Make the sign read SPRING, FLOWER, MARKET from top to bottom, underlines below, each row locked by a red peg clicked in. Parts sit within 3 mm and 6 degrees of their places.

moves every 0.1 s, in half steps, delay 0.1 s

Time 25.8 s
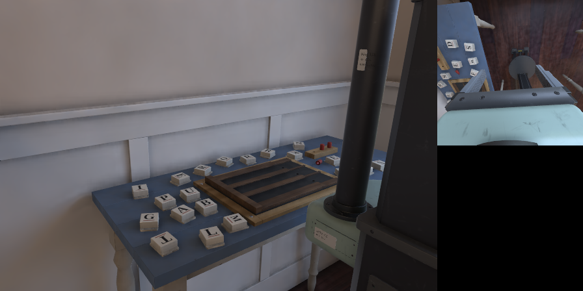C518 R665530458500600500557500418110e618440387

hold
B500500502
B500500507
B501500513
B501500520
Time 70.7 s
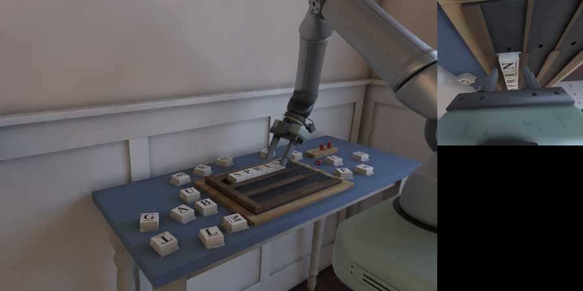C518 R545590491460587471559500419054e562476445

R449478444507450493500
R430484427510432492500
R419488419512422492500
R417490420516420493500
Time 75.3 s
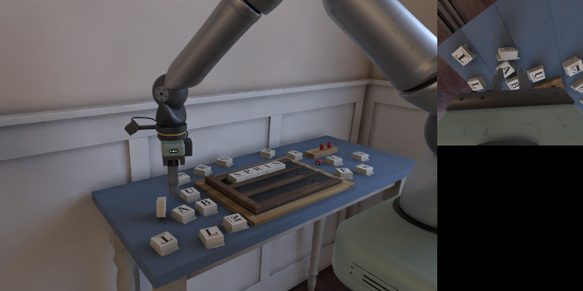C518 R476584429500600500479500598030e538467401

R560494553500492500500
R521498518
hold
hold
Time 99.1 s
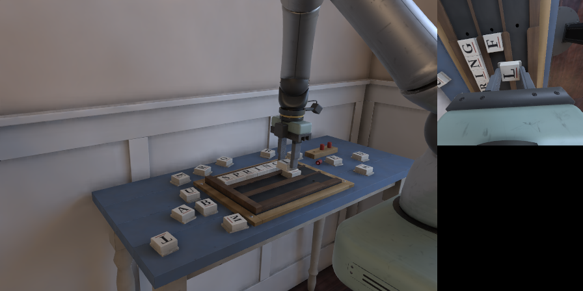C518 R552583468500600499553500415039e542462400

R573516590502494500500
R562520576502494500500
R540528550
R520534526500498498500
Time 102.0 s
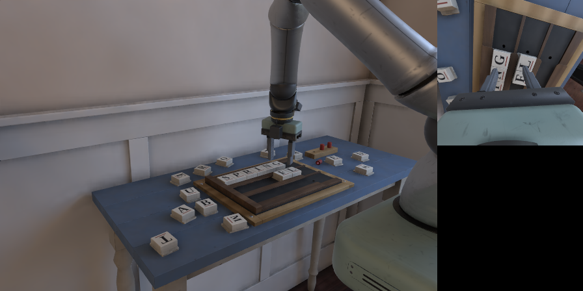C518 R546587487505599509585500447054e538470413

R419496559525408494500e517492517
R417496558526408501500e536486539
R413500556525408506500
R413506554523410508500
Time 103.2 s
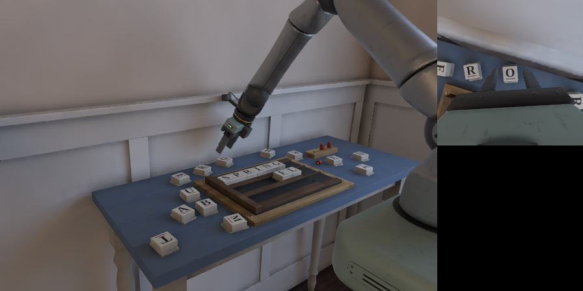C518 R505588513459587528556500583054e566472445

hold
R500508500
R500520500
R498536500
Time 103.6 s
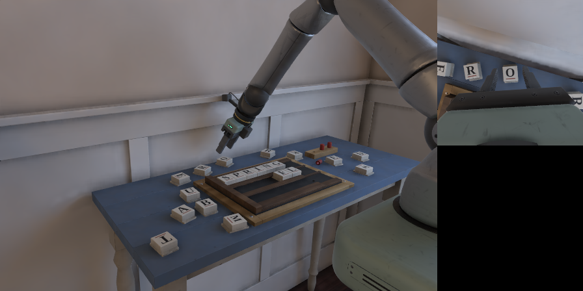C518 R505589513459587528556500583054e566473446

R498544498
R500538498
R502524500
R498512500
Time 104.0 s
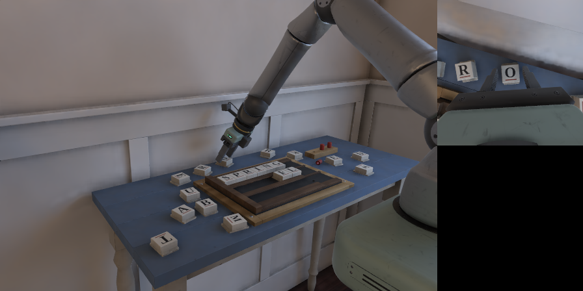C518 R505597513459587528556500583054e567478450

hold
hold
R502500500500500500476
hold
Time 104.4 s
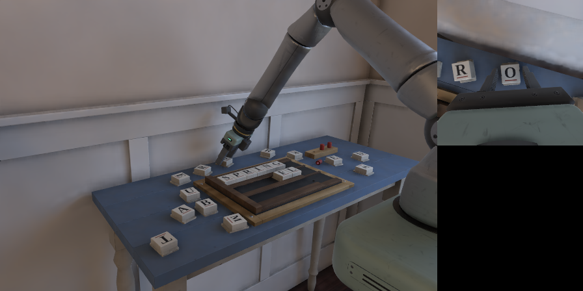C518 R505598513459587528556500583054e567479451

R500500500
hold
hold
hold
R500484500
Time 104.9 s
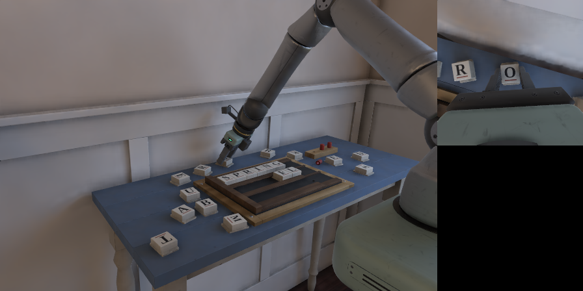C518 R505598513459587528556500583039e567479451

R502466500
R511448498
R522440492500504500500
R552450481500510500500
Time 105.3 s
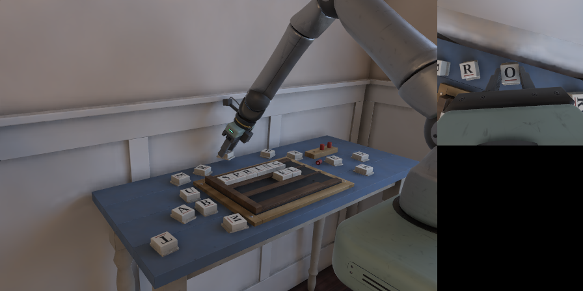C518 R507590513459587528556500583039e568474448

R581470470500514500500
R604484465500516500500
R614488461500518500500
R617494458498520500500
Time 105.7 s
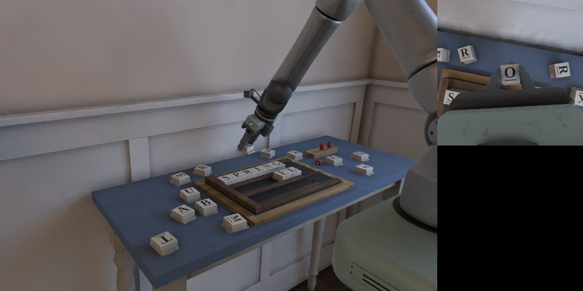C518 R525584506462586533565500576039e580463442

R617500458498518500500
R617506460500518500500
R617510460500518500500
R608514462500518500500e603502490
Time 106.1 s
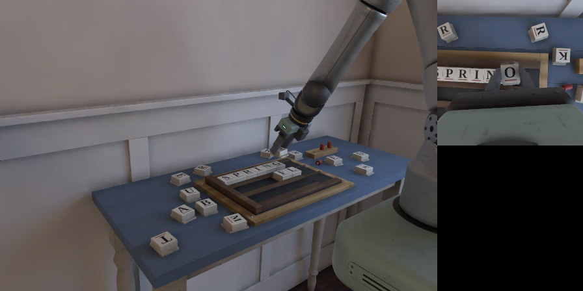C518 R551584497467586538575500566039e603458440

R593518468500516500500e592510494
R565528479498510500500e568520508
R534534490498506500500
R513532496
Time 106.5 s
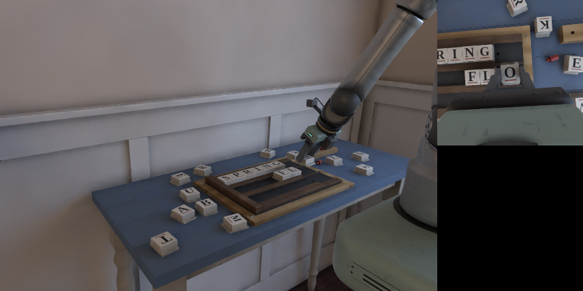C518 R569589491471587540581500558039e623460439

R504522499
hold
hold
R500500500
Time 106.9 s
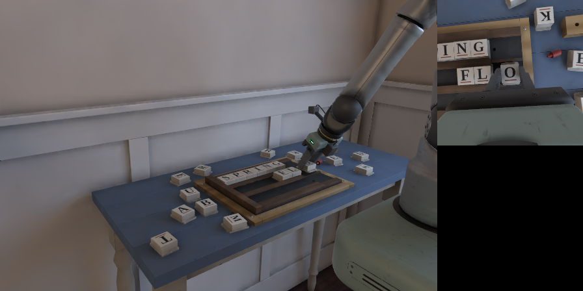C518 R570593490471587541582500557039e626464443

hold
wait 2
R498504502
R498508502
R498512502
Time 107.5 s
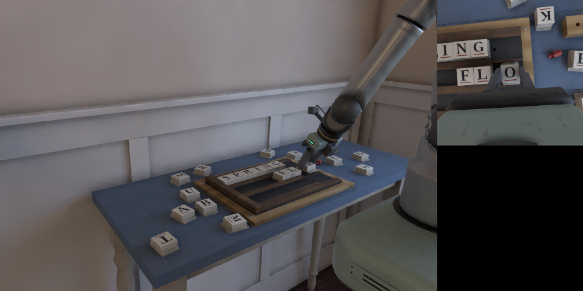C518 R569593490471587541582500557039e626464443

R500512500
R500508500
hold
hold
R495502495500500500510
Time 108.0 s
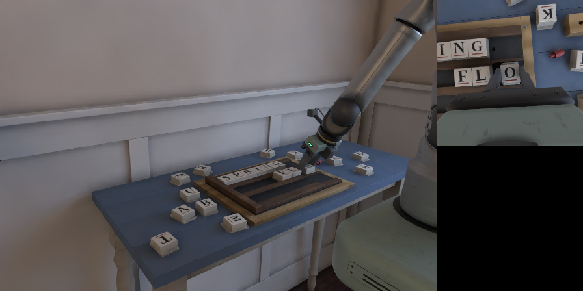C518 R569595491471587541582500557039e627466445

R488500490500500500507
R476500484
R467498478
R464500475
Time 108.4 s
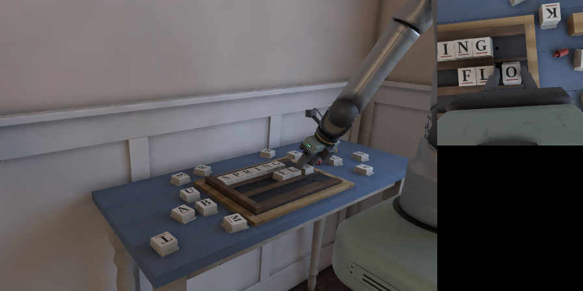C518 R567595489471587541582500557046e625466446

R466500476
R466500476e482504509
R468500476
R475500481
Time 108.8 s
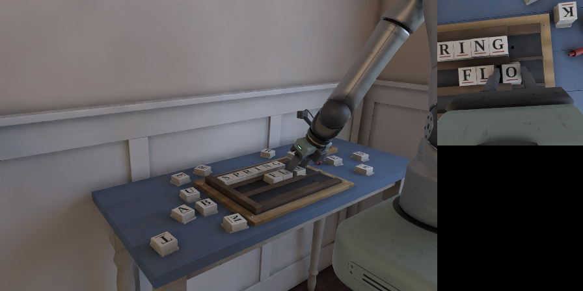C518 R559595483471587541582500557046e620466447

R482500487500500500506
R491500494
hold
hold
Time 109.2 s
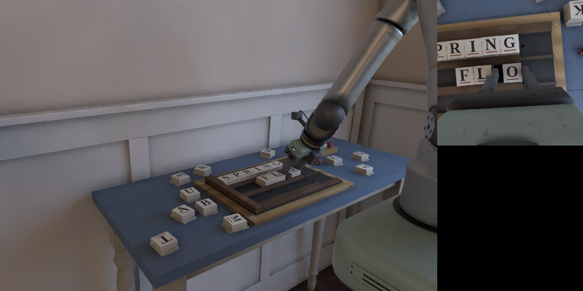C518 R555595480472587541582500557052e617466448

hold
hold
R500484500
R504468501498502500500
R524464504490512500500
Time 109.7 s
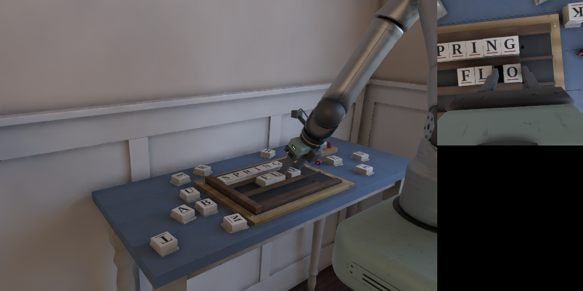C518 R555593480472587541582500557052e617465447

R543470510481520503500
R547480512479524504500
R543492510481524505500
R541496511483524503500
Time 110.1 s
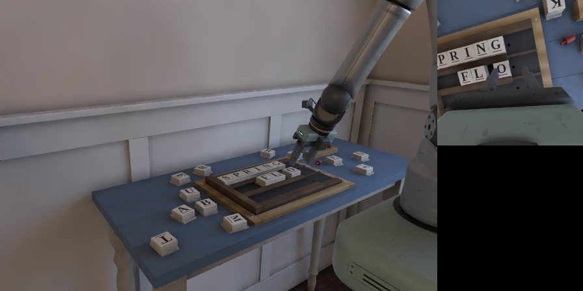C518 R563587482475591533590509544052e612455436

R543498510485524503500
R539496511485524503500e431486476
R548496515483530503500e426492481
R575496521479550504500e441498492
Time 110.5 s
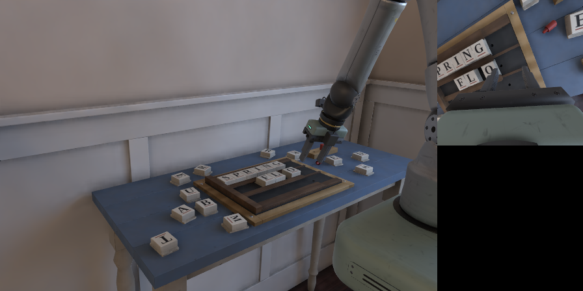C518 R572586485478594527596516525052e601451430

R611498530473572505500
R626502534471582503500
R632508535472586499500
R630514533471586493500
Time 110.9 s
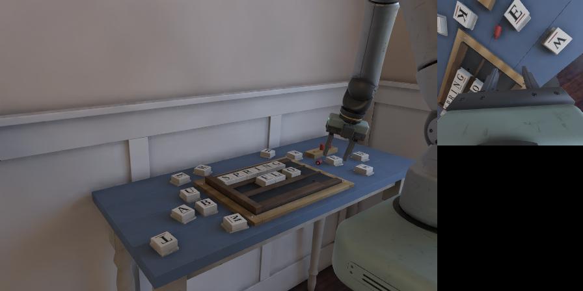C518 R596586491486598517593519469052e591453431

R619516529472582487503
R588514520478562488500
R557510512485540491500
R530504505493518495500
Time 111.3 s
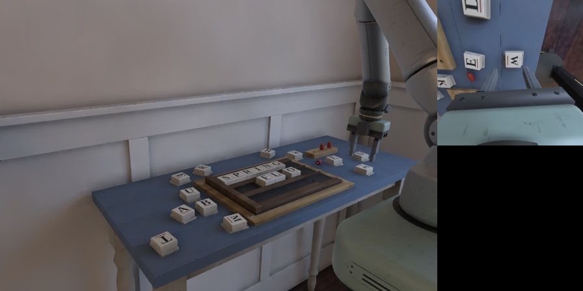C518 R618589496498600502565503424055e583463444

R508502501
hold
R500502500500500500500
hold
R500508500
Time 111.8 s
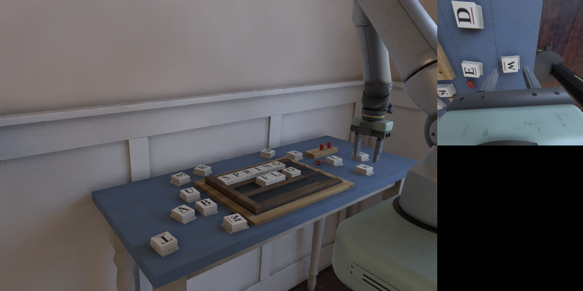C518 R620589497500600500561500421055e582466446

R500518500
R502532500
R502540500
R502534500
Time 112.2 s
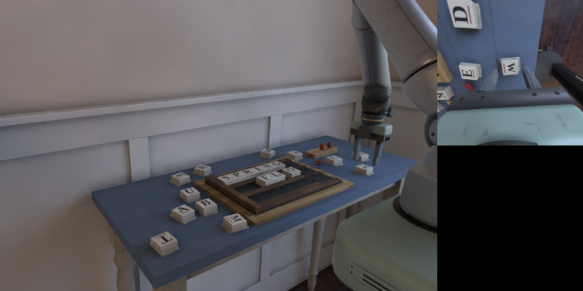C518 R620593497500600500561500421055e583468448

R500522500
hold
R500504500
hold
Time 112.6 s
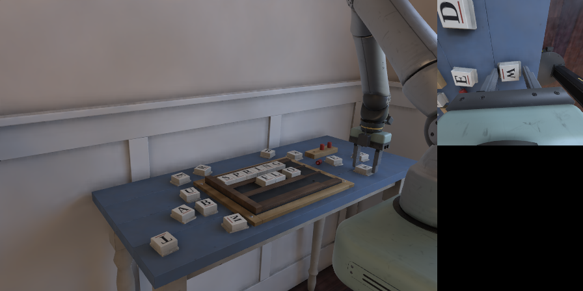C518 R621599497500600500561500421055e584471451

R500500500500500500475
hold
hold
hold
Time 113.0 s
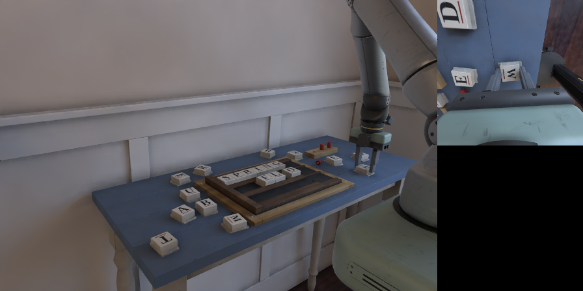C518 R621599497500600500561500421039e584471451

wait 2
R500484500
R498466500
R494448499500492500500
R488442498500478500500
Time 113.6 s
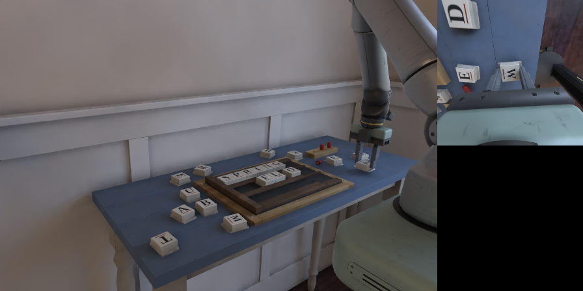C518 R620594497500600500562500421039e583469449

R472456495498450500500e492470464
R457476492498426500500e495476471
R445488492500410500500
R441492490500402500500
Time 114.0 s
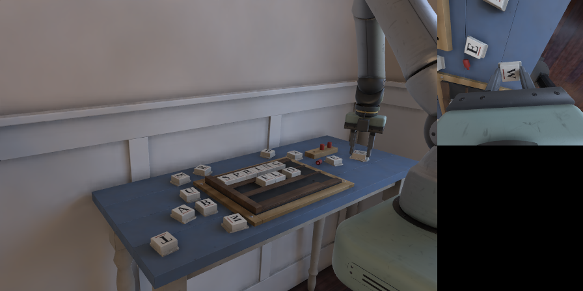C518 R613585496500600500589500455039e582462442

R441494490500400500500
R439496489500398500500
R441496490500398500500
R439498489500398502500
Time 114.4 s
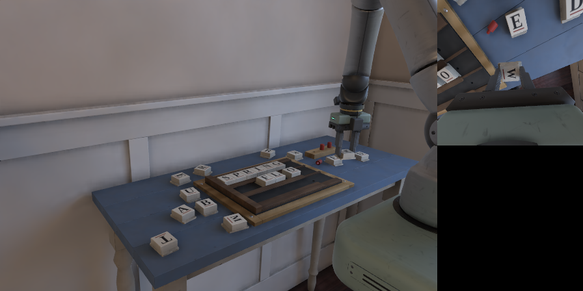C518 R600584493500600500595500530039e584457437

R439500489500398502500
R441502490500398500500
R441502492500398500500
R439504491500398500500e496500497
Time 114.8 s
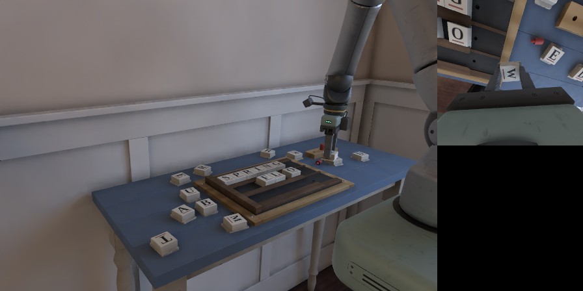C518 R586584491500600500547500589039e586455434

R439506489500398500500e496502501
R441508490500402500500e499502504
R449510491500410502500e501506508
R455514492500424502500e500508512
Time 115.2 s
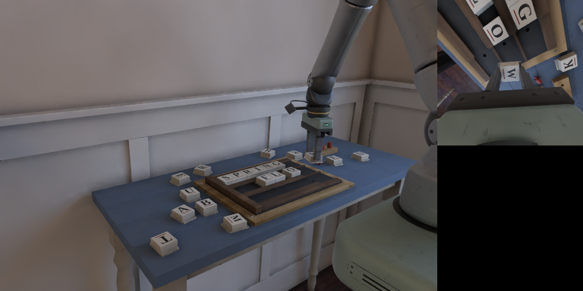C518 R573586489500600500473500596039e586456434

R470524495500450500500e497512518
R486532498500476500500
R494534499500490500500
R498528500
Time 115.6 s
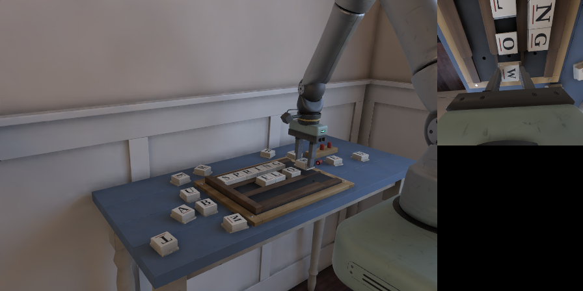C518 R568591488500600500443500582039e585458438

R500520500
R502512500
R502506500
hold
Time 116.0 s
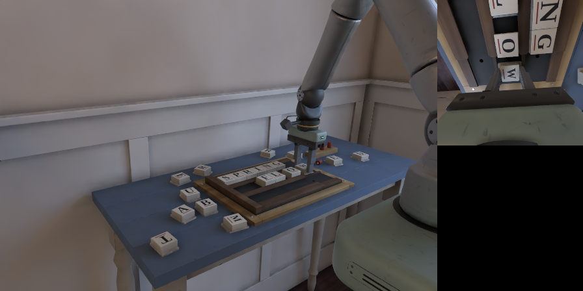C518 R568595488500600500442500582039e584461441

R500502500
hold
R498502498
R488502490
R475502481
R460502473
R451502467
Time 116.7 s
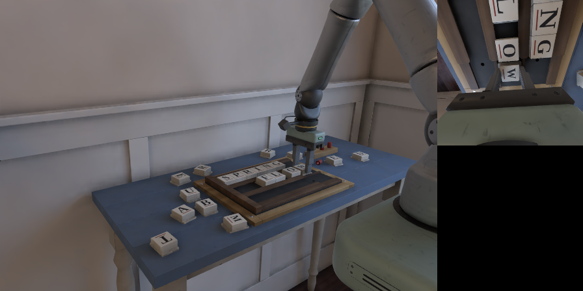C518 R565595486500600500443500582039e583461440

R455502468
R466502474500500500515
R482502487
R492502497
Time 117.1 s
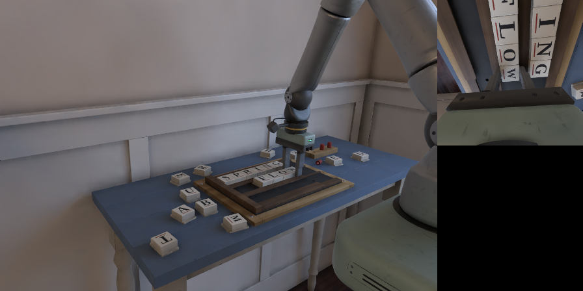C518 R556595480500600500443500582053e577460437

hold
hold
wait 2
R500486500
R496472499500502500500
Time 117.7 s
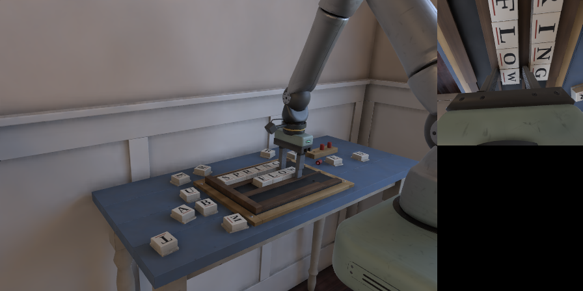C518 R555596479500600500443500582054e577460437

R482466499500508500500
R462470497500518500500
R434476496500534500500
R407482496500546500500
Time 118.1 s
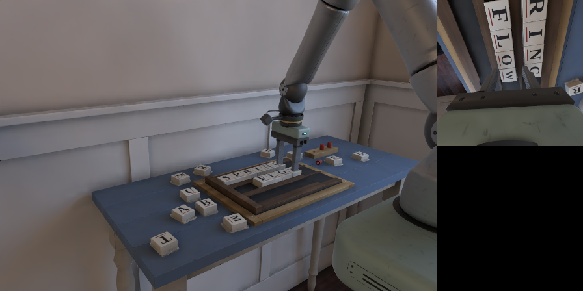C518 R551589479500600500448500586054e576457432

R389486495500554500500
R383490494500558500500
R383494494500558500500
R383496496500558500500e425534477
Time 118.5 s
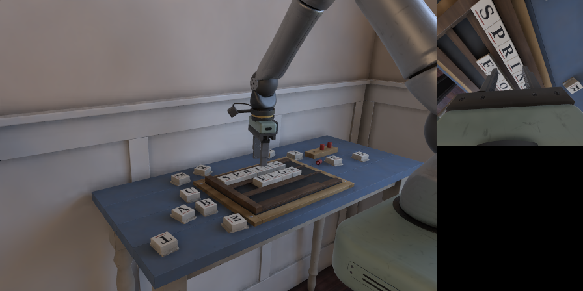C518 R529586478500600500485500599054e563460428

R383500494500558500500e425540477
R381504493500558500500e427546479
R383508496500558500500e428552481
R385510496502556502500
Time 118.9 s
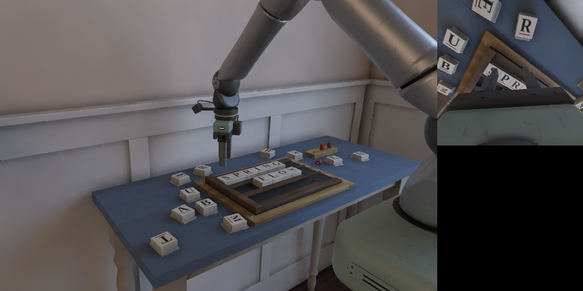C518 R503586477501600500529500596054e546469423

R389514495502554502500
R399514494500550500500
R426512495500538500500
R456508498500524502500
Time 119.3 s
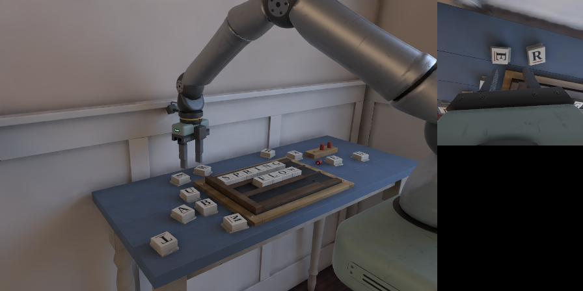C518 R478588476501600500565500576054e532482420

R480504500
R494502501500502500500
hold
hold
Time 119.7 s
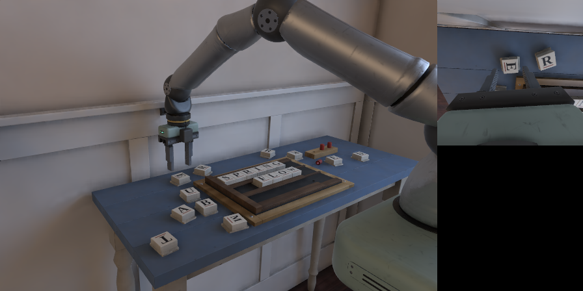C518 R472589475500600499573500568054e529487420

R500508500
R500518500
R500532500
R500540498
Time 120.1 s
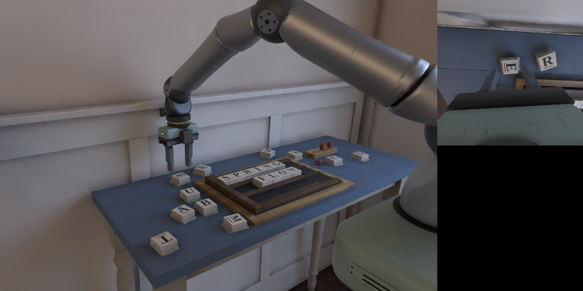C518 R472591475500600500573500569054e528488420

R500536498
R500522500
R500510500
R500504500
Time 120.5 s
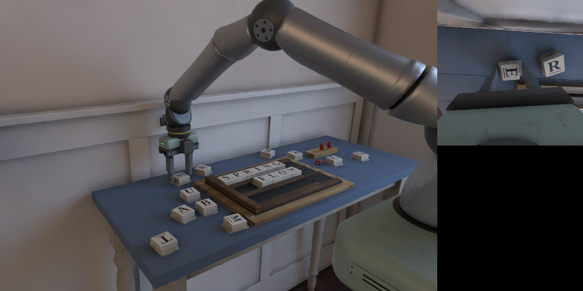C518 R472598475500600500573500569054e527492421

hold
R500500500500500500476
hold
hold
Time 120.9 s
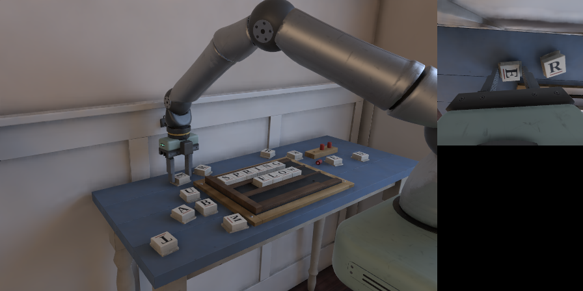C518 R472599475500600500573500569039e527492421

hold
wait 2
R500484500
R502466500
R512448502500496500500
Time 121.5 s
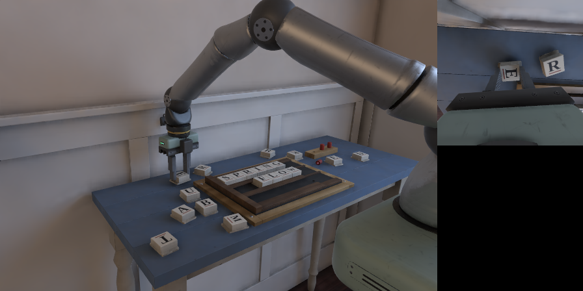C518 R472596475500600500573500569039e527491421

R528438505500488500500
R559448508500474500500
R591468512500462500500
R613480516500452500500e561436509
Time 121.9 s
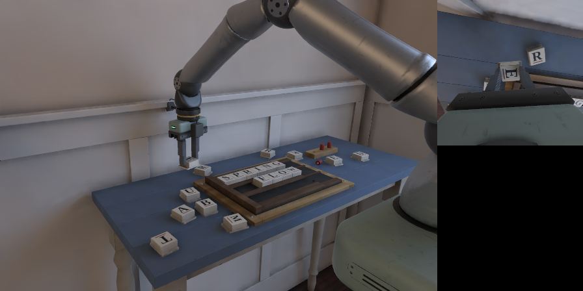C518 R482585476500600500562500578039e533481420

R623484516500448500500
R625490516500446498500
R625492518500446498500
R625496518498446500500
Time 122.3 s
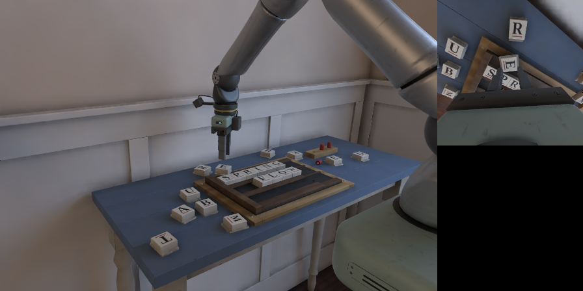C518 R508582480500600500527500596030e548467423

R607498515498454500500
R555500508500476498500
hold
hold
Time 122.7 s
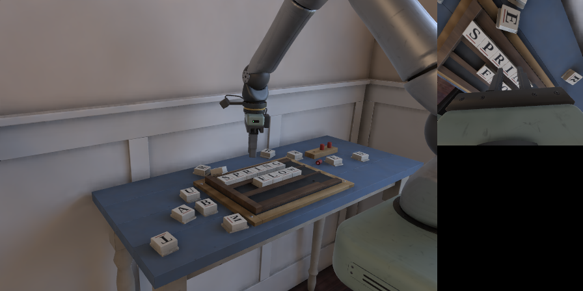C518 R526582482500600500501500600030e561461427

hold
R500498500500500500505
R500496500500500500519
R500492500
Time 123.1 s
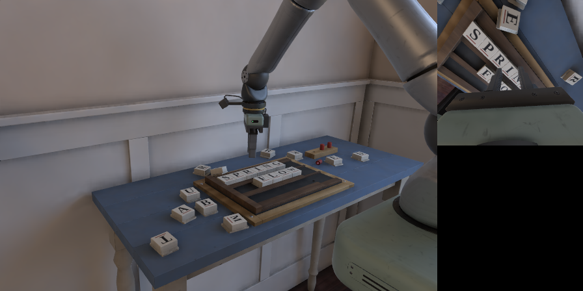C518 R526582482500600500501500600048e561461427

R500488500500500500505
R500490500
R500494500
hold
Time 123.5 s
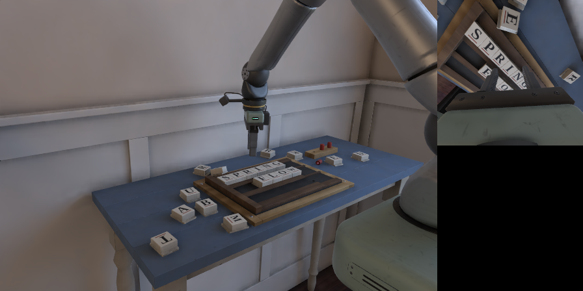C518 R526580482500600500501500600054e561460426

hold
hold
R487500502496504501500
R471500503492512501500
R446506505486522502500
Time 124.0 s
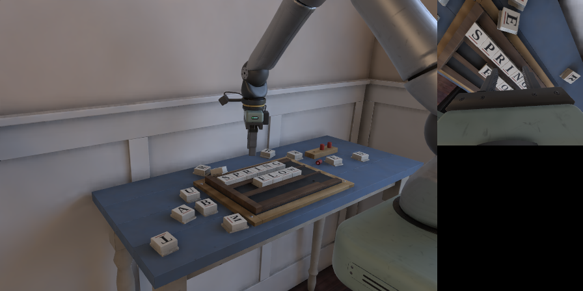C518 R525579482500600499502501600054e561460426

R424510507481530505500
R415516509479532506500
R417520510479532506500
R438518507483524505500
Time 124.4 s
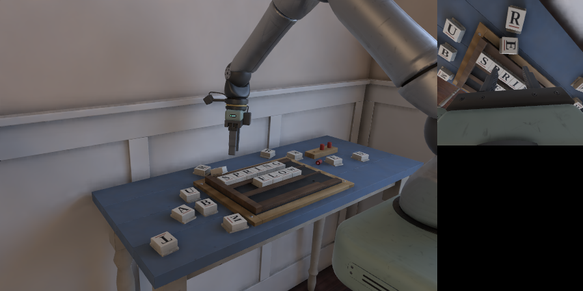C518 R510581484496599486522515596054e554469433

R460512505489514504500
R482506501495508503500
hold
hold
